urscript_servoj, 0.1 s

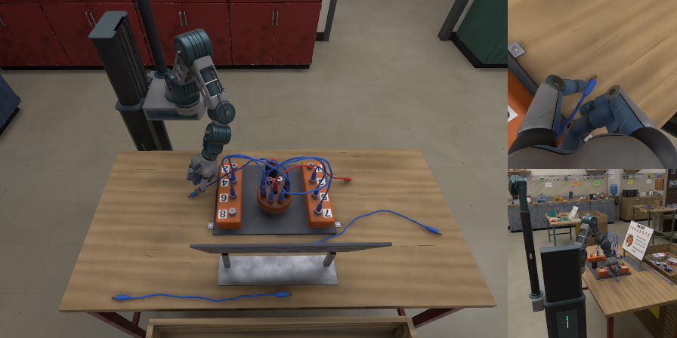R joints 68 -14 28 123 30 31 -173, 177 -482 58, -40 -18 -90, -25 96 -9, 25, tips 0 -26 157, -15 0 130, 0 18 158, 23 0 97. Torso joints 570. Base. Camera 399 -1142 990, 0 62 -78, 100 0 0
servoj([1.1876, -0.2494, 0.4862, 2.1470, 0.5263, 0.5400, -3.0113])
rq_move(215)
set_thumb([0.000, -0.026, 0.157])
set_index([-0.015, 0.000, 0.130])
set_middle([0.000, 0.018, 0.158])
set_ring([0.023, 0.000, 0.097])
set_torso([0.570])
set_base([0.000, 0.000, 0.0000])

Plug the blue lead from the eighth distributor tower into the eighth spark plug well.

servoj([1.1931, -0.2529, 0.4963, 2.1571, 0.5194, 0.5142, -3.0166])
set_index([-0.017, 0.000, 0.127])
set_middle([0.000, 0.018, 0.157])
set_ring([0.023, 0.000, 0.099])
set_base([0.000, 0.000, -0.0001])
